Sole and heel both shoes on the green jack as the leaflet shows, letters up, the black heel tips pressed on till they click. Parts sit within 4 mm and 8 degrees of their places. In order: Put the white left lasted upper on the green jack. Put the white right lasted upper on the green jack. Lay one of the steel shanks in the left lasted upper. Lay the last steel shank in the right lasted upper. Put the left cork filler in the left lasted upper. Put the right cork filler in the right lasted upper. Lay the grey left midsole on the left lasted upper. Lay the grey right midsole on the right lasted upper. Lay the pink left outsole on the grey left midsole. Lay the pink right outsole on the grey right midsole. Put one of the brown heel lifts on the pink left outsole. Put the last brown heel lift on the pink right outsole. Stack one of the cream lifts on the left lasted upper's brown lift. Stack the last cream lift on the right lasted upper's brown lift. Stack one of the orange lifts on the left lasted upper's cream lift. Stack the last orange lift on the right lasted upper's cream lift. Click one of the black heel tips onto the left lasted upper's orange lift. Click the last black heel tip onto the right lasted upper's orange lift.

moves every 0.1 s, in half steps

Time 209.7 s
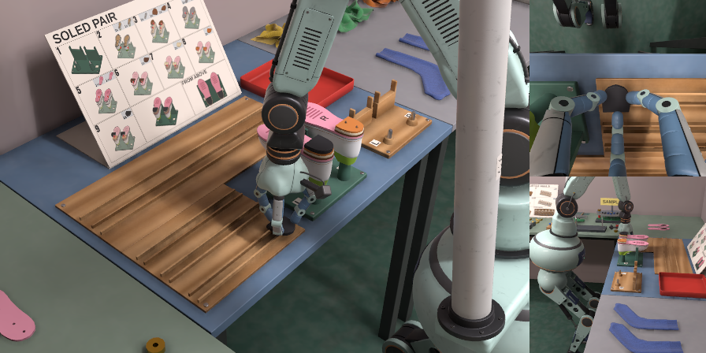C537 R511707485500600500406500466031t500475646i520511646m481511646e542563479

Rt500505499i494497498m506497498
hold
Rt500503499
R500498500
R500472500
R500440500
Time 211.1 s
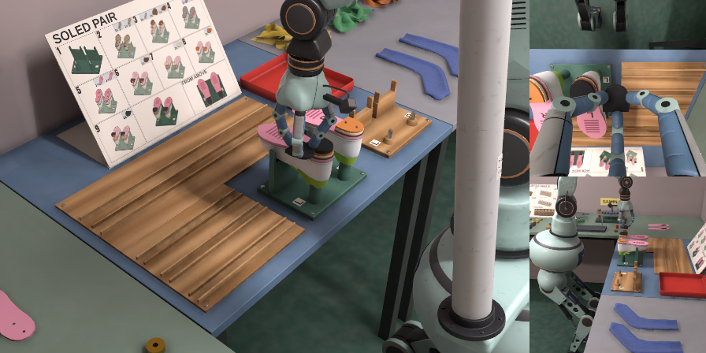C537 R519669494499600500406499466029t500476645i519511646m481511646e576546468

R543492551
R558498569
R570500582500502500500
R574500585
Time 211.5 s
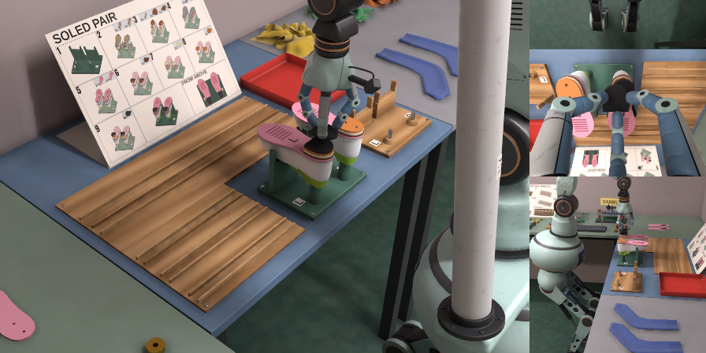C537 R532668510498600499406498467029t500476645i519511646m481511646e579546467

R570500582502500499500
R563504573
R545512552502500499500
R526518531
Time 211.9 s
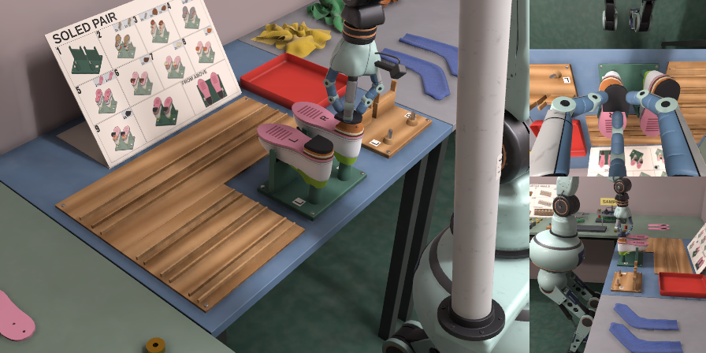C537 R544670523497600499406497467029t500476645i519511646m481511646e578546470

R509514514
hold
hold
hold
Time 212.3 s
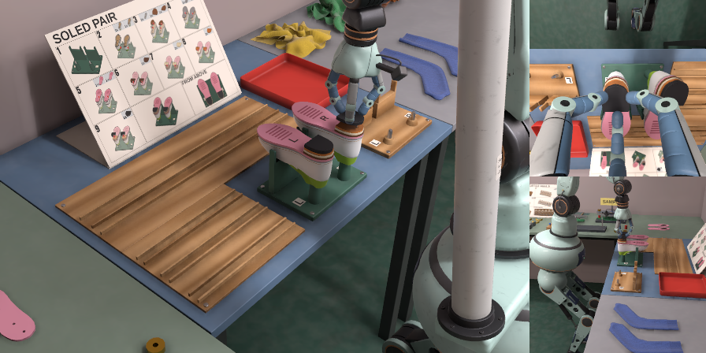C537 R544671524498600499406498467029t500476645i519511646m481511646e577547472

hold
R500506500501500497500
R500512500
R500510500501500497500
